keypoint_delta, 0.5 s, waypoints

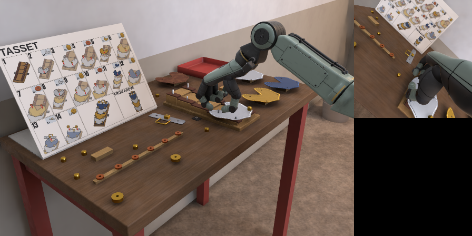R 116 427 927, 1 100 0, -86 1 51, 12, tips 22 34 129, 23 79 131, 8 52 89, -13 49 80. Base. Camera 1277, 0 43 90, 100 1 0

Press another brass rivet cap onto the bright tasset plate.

R471515482502500498494500502t500499500i500500500m500500500r500500500
